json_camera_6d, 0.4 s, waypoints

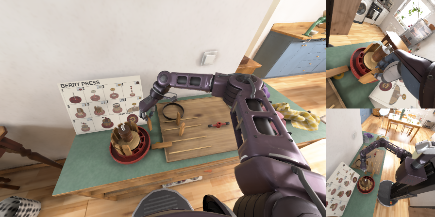R -75 44 529, -7 70 71, -85 33 -41, 5, tips 13 29 104, 21 47 105, 6 48 105, -9 35 47, -18 35 43. Base. Camera 1386, 0 -68 -74
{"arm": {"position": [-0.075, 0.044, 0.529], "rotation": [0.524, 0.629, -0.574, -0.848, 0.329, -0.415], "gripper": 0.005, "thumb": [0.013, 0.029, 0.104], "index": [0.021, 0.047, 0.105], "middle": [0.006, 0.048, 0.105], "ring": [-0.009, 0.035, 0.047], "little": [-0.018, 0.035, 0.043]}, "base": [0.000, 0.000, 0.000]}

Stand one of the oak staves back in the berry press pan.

{"arm": {"position": [-0.123, 0.067, 0.515], "rotation": [0.612, 0.588, -0.529, -0.788, 0.391, -0.477], "gripper": 0.000, "thumb": [0.014, 0.044, 0.099], "index": [0.019, 0.039, 0.102], "middle": [0.005, 0.041, 0.102], "ring": [-0.009, 0.035, 0.047], "little": [-0.018, 0.035, 0.043]}, "base": [0.000, 0.000, 0.000]}
